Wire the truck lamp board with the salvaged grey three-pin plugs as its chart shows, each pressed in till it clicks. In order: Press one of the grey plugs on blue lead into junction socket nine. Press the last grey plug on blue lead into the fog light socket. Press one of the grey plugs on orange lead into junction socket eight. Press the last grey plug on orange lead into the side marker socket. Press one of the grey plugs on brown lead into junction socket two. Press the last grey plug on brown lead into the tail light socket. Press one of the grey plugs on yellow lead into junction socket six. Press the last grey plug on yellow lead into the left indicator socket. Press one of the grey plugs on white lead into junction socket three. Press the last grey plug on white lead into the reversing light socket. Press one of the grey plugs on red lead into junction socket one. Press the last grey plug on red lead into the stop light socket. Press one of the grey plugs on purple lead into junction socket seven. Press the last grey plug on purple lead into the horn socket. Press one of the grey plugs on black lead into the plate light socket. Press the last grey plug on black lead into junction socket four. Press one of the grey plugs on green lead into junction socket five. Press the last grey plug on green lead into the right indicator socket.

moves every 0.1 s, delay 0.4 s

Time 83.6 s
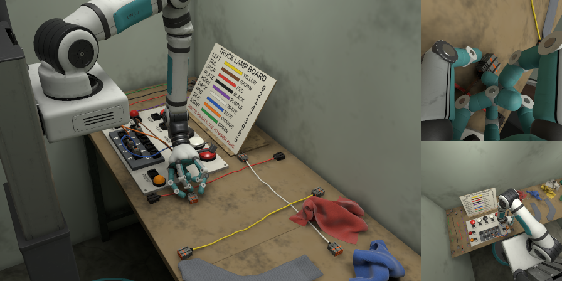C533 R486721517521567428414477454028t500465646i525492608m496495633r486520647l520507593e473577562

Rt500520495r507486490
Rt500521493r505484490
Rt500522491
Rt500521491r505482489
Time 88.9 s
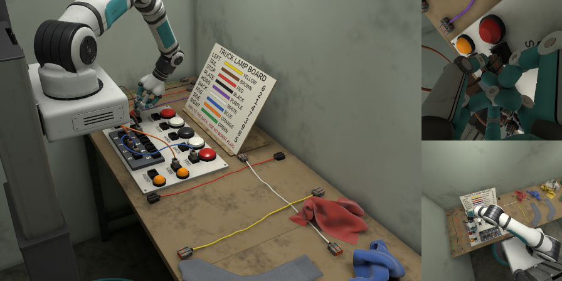C533 R430709634445582485548517414015t500478652i525492608m496495633r494516644l520507593e444580580

R500503498
R500504497503501502500
R500505497504501502500
R499505499498500499500
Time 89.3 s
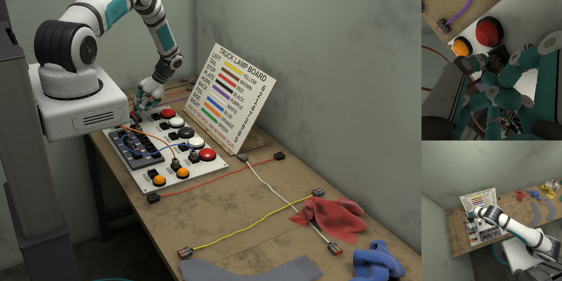C533 R430713633445582486548517414015t500478652i525492608m496495633r494516644l520507593e443582581

R497506501493500496500
R497507498499500499500
R499508495507500503500
R499508496501500500500
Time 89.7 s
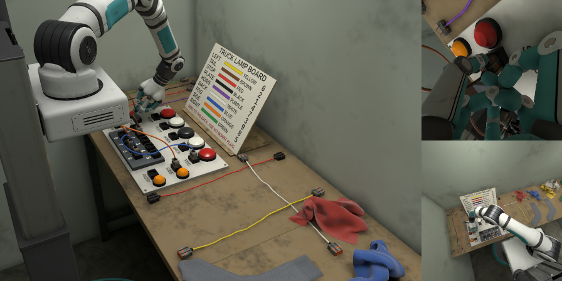C533 R430714633443581488547521414015t500478652i525492608m496495633r493516644l520507593e445582581

R497507499492500496500
R497506497499500499500
R499507494508500503500
R499507496501500500500
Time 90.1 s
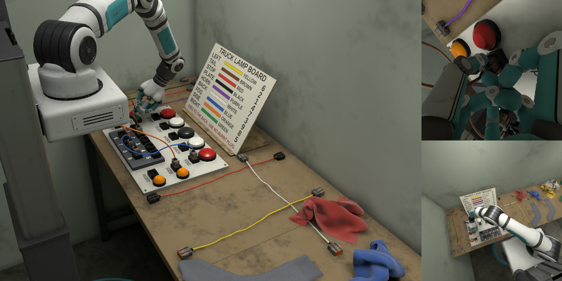C533 R430715633443581489547521414015t500477652i525492608m496495633r492515644l520507593e445583581

R496506500491500495500
R496506499494500496500
R498506497502501500500
R499506496504501501500m501500501
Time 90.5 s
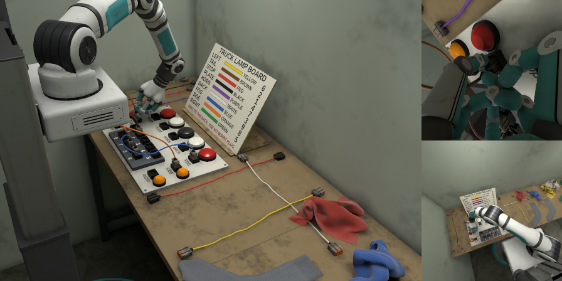C533 R430716633443581487548520414015t500478652i525492608m496495633r492516644l520507593e444585581

hold
R498506497
hold
Rm502501501
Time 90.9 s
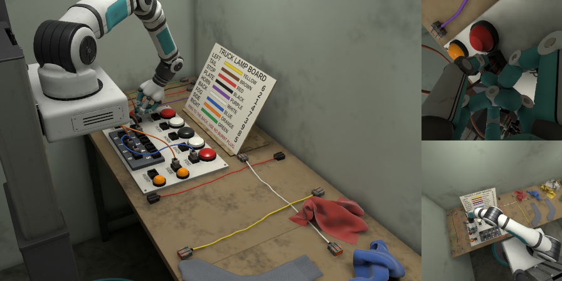C533 R430716634444582486548517414015t500479651i525492608m496494633r492517644l520507593e444586581

R498503497
R498501497
R498499497m499500500
R498498497
hold
Rr505480489
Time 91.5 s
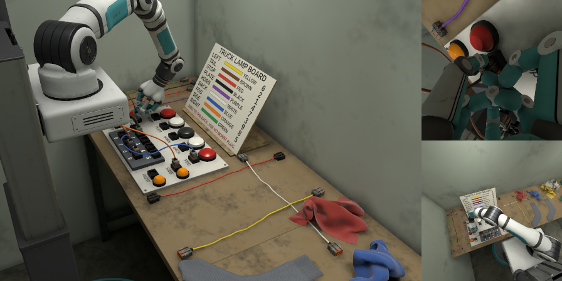C533 R430715634444582486548518414015t500479652i525492608m497494633r493517644l520507593e444585581

hold
hold
Rt500490498r495506499
Rt500489498
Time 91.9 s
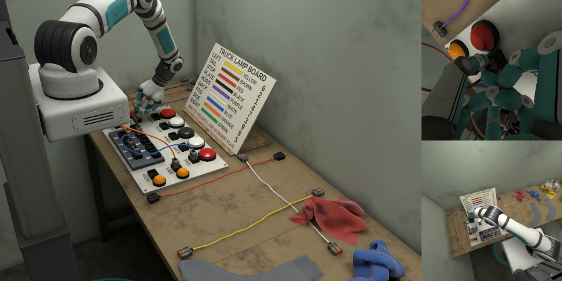C533 R430715633445582486547518414015t500479652i525492608m496494633r493517644l520507593e444584581

Rt500488499
Rt500487498m501500500r495508500
Rt500487498r498503501
Rt500486498r500501501
Rt500491500r501499501
hold
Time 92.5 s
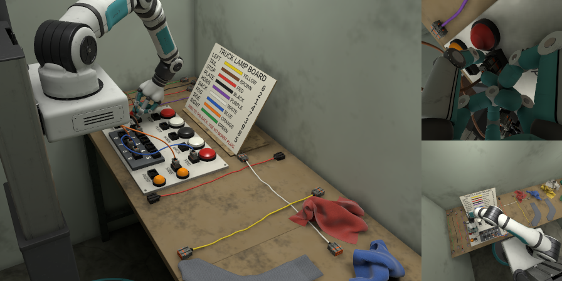C533 R430715633445582486548518414026t500469650i525492608m496494633r490521643l520507593e444584581

Rr501499500
hold
hold
R503486499
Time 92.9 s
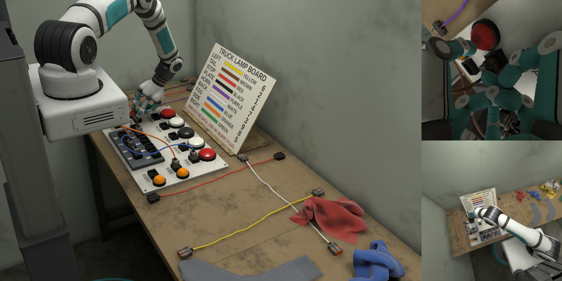C533 R429715633445582486548517414038t500452648i525492608m496494633r488524644l520507593e444584581

R507473500500500501500
R516463500499500501500t500506499r499498501
R526460496499500500500t500510499r498498502
R536468484501500495500t500510499m499500500r498497502
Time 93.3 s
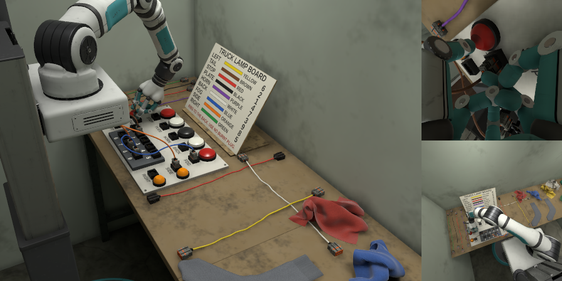C533 R430715633445582486548517414038t500452648i525492608m496494633r489523644l520507593e444584581

R541480471503500489500t500507499r498498502
R542490464504499486500t500504499
R542497461504499486500
R542501460504499487500t500502500
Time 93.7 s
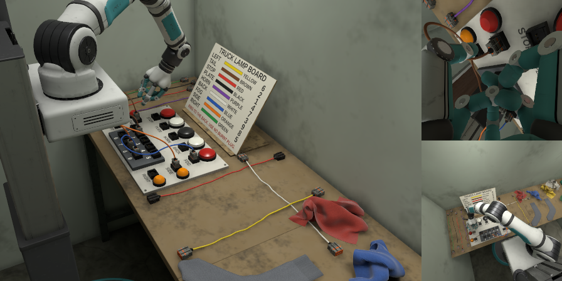C533 R439699632445582486547517414033t500459648i525492608m496494633r487522645l520507593e447574578

R542502459504499488500
R542502459504499488500
R541501459504499487500
R541501459504498486500
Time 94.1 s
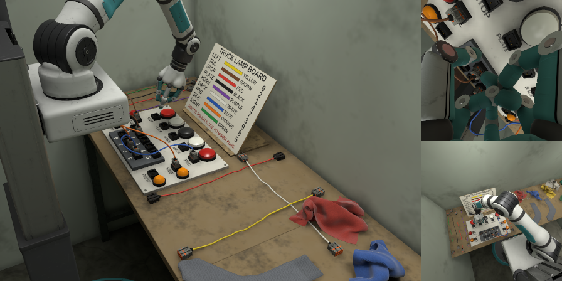C533 R461696615464593492551513415029t500464647i525492608m496494633r486520647l520507593e454556567

R541501459504497486500
R542502459505497486500
R542502459505498487500
R541501459504499487500
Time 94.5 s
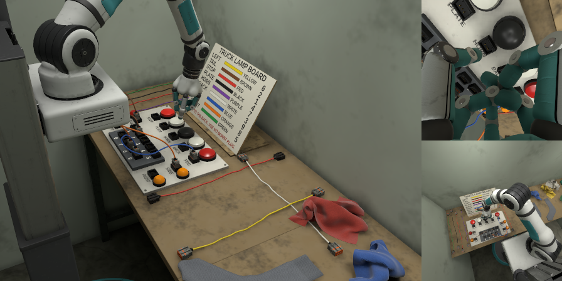C533 R477697600479598498553509416029t500465647i525492608m496494633r486520647l520507593e458549559

R541502459504499487500
R542502459504500487500
R542502459504500487500
R541502459505500487500
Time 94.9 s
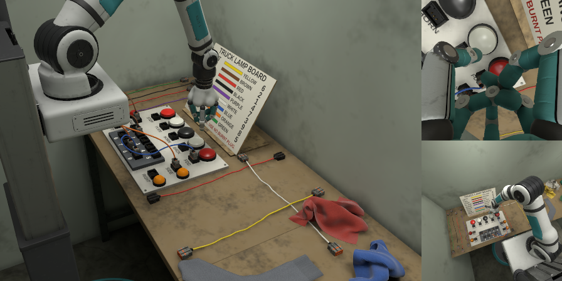C533 R498698580501600505558504418029t500465647i525492608m496494633r486520647l520507593e466543547

R541503459505500487500
R543502458505499486500
R544502457505498485500
R543503457504499486500
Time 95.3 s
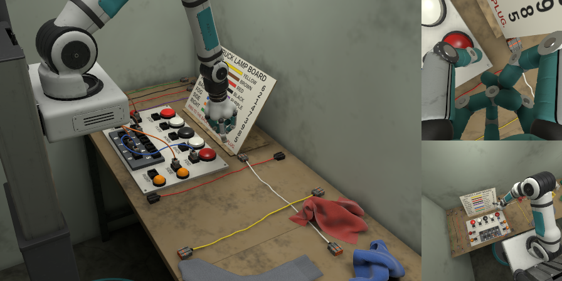C533 R515699565517598511558499419029t500465647i525492608m496494633r486520647l520507593e472542539

R542504458504501486500
R541504459503501486500
R541504460503501485500
R541505460503500484500
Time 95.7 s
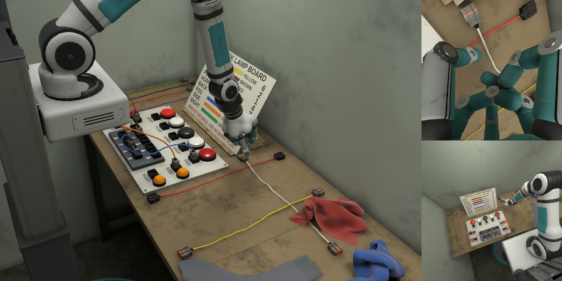C533 R534700548536592519559494419029t500465647i525492608m496494633r486520647l520507593e481545526

R541506460503499483500
R540509463503499484500
R537514468503499485500
R528520481501500490500
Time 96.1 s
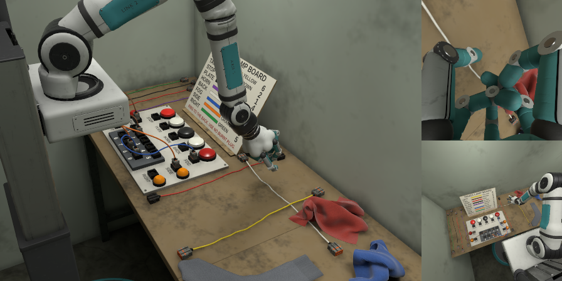C533 R553702530554581523556486418029t500465647i525492608m496494633r486520647l520507593e490552513

R517523494
R507514501
R501504502500500499500
hold
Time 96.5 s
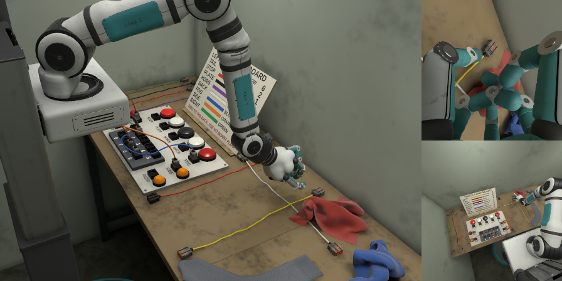C533 R570707515570566527553477418029t500465647i525492608m496494633r486520647l520507593e498565499

hold
hold
hold
hold
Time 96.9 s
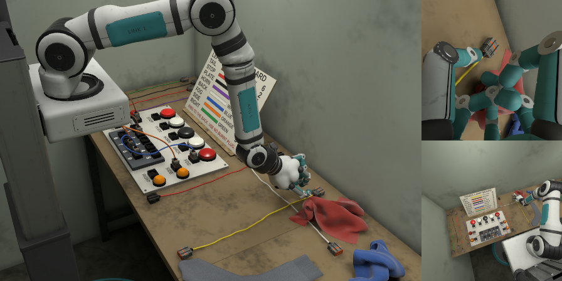C533 R574712515571565527552476418029t500465647i525492608m496494633r486520647l520507593e500573498

hold
R498499500
hold
R499499500
hold
R503503502501499500500
R510510504501498499500
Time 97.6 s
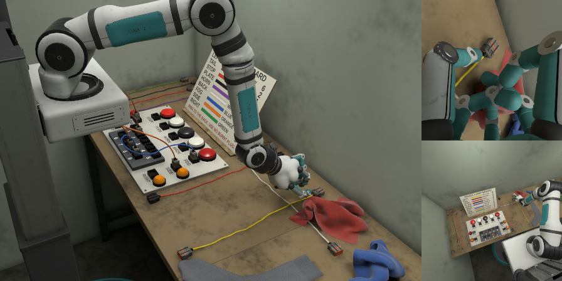C533 R573712515571565526552476418029t500465647i525492608m496494633r486520647l520507593e501573498

R515515505501497499500
R517517506502496499500
R517515506
R516512507501499499500
R512507506
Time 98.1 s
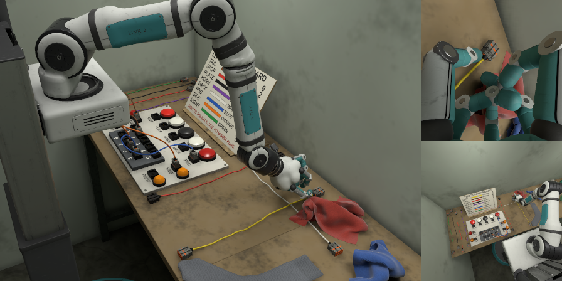C533 R577715517571564529554476419029t500465647i525492608m496494633r486520647l520507593e502579498

hold
R500499500
Rm501501501
hold
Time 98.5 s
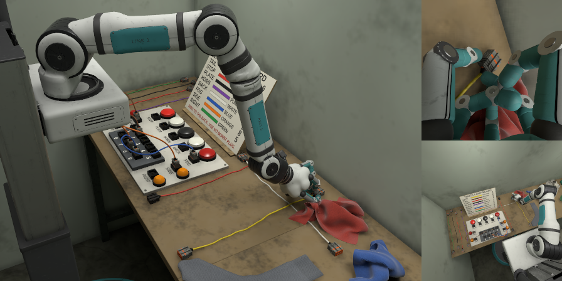C533 R584721519571563532556477420029t500465647i525492608m496494633r486520647l520507593e503586499

hold
Rm501501501
hold
Rt500512502m501501502r505493500
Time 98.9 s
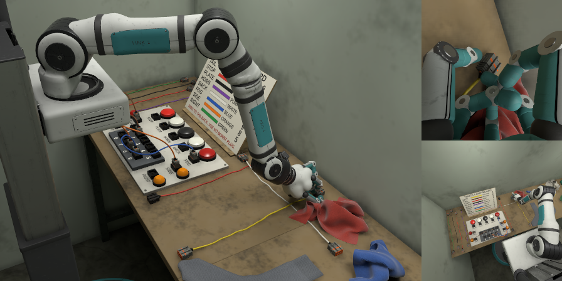C533 R585722520571563532556477420029t500465647i525492608m496494633r486520647l520507593e503588499

Rt500513501m501501501r510486492
Rt500515499m500501501r510486491
Rt500520495m499500500r509486491
Rt500520494m499500499r507486490
Rt500521493r505484490
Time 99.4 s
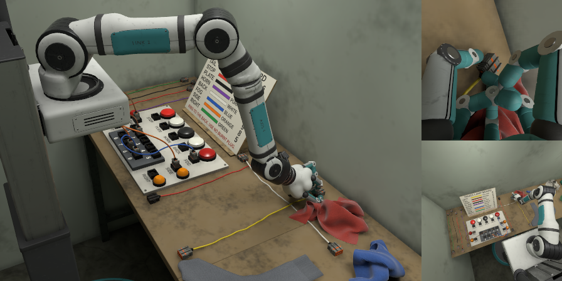C533 R585722520571563532556477420022t500471648i525492608m496495634r488517647l520507593e503588499

Rt500524490
hold
Rt500522490
hold
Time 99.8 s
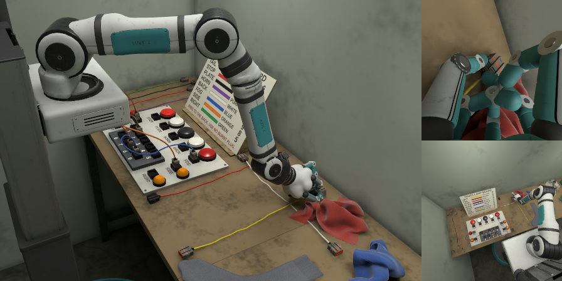C533 R585722520571563532556477420015t500477651i525492608m496495633r494516644l520507593e503588499

hold
R499487500
R499474500
R499460499
R499450499500501500500
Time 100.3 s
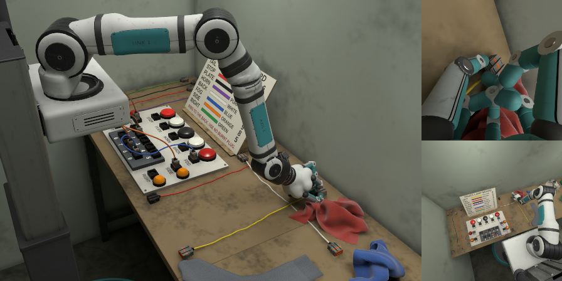C533 R585722520571563532556477420015t500479652i525492608m496494633r492517644l520507593e503588499

R499441500499504502500
R498437500498508504500
R498435500498509504500
R498435501499508503500
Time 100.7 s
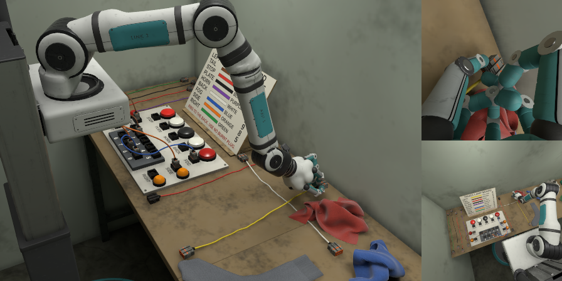C533 R585709520571562532556477420015t500479652i525492608m496494633r492517644l520507593e500573499

R498436500500508501500
R497436499501508500500
R495436500502508500500
R492438501502508501500
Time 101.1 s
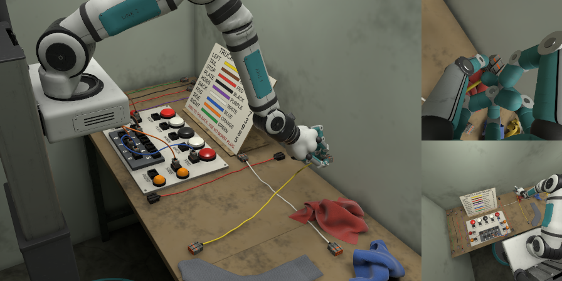C533 R584682519571566523548478415015t500480652i525492608m496494633r492517644l520507593e489548503

R477450508503507505500
R461466516504507509500
R451487520503505512500
R447505523502502515500
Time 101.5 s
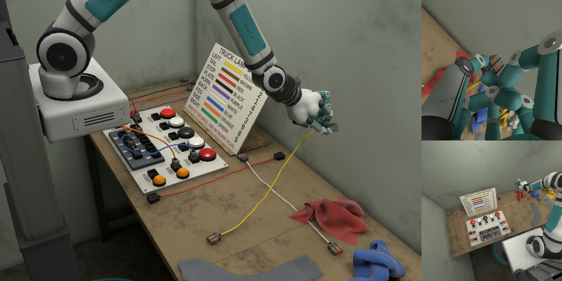C533 R583658519573566516539479410015t500480652i525492608m496494633r492517644l520507593e477534504

R446515524502501516500
R446517524502501515500
R445517524501500515500
R444516525500500516500
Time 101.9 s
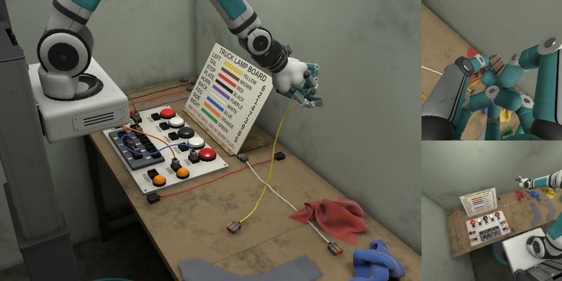C533 R568643525567574513532488406015t500480652i525492608m496495633r492517644l520507593e460520506

R445516526500499516500
R445517525500499516500
R446517524500498516500
R446517524500498517500
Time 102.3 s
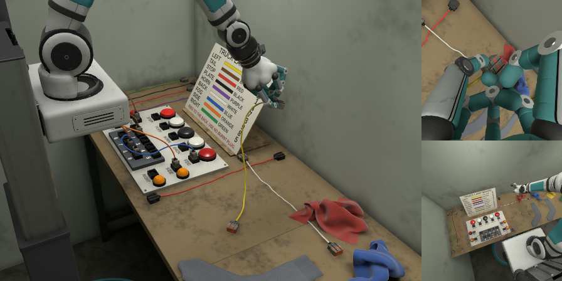C533 R544650535549586513532497405015t500480652i525492608m496494633r492517644l520507593e452517509

R446518525499497517500
R446518525498497517500
R447518526498496517500
R447519527497495517500
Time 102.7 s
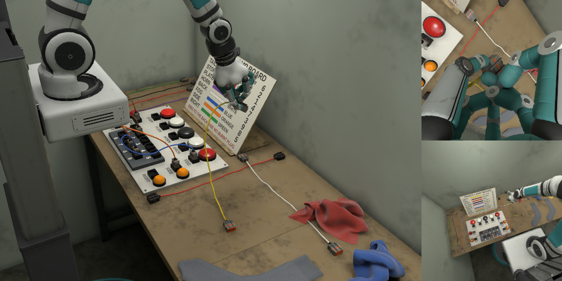C533 R520657546527595513533504406015t500480652i525492608m496495633r492517644l520507593e448515513

R448519528496495516500
R449519529496495516500
R448520529496494516500
R448520529496494516500
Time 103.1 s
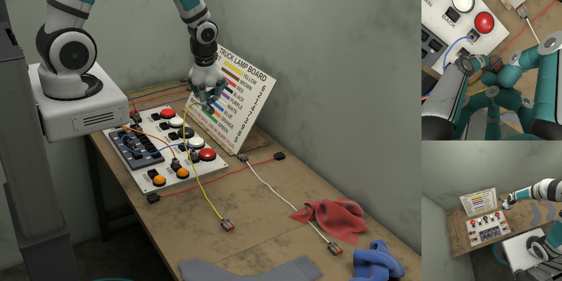C533 R496665558503599511535509407015t500480652i525492608m496495633r493517644l520507593e448517520

R448520529495494516500
R448520529495494515500
R448521529495494514500
R448521529495494514500
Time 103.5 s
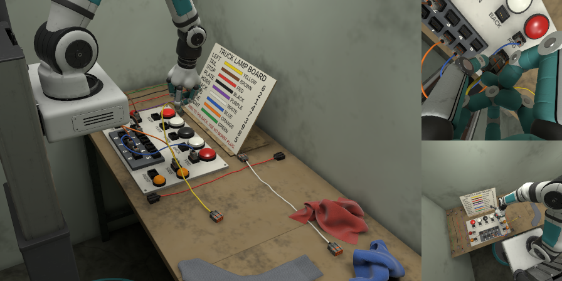C533 R473674570479598503540512409015t500480652i525492608m496495633r493517644l520507593e450523533

R448522529495495514500
R449523528495496514500
R454529524496496511500
R462534520498495507500
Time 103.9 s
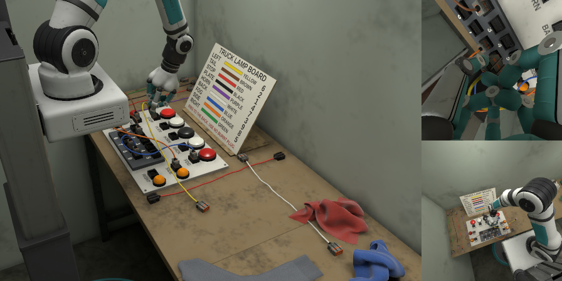C533 R449682583459591492546513412015t500480651i525492608m496495633r493517644l520507593e450534550

R478535511
R492531502501499501500
R499519498
hold
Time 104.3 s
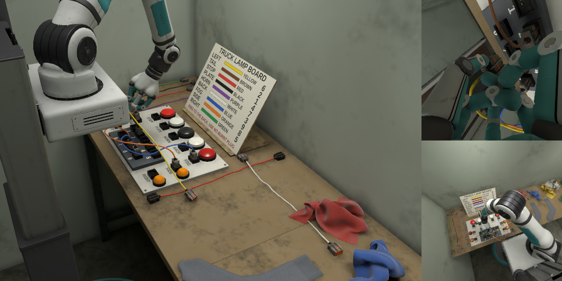C533 R427693595444581481550515415015t500480651i525492608m496494633r493517644l520507593e445550567

R500501499
hold
R500500499
R501502499499501502500
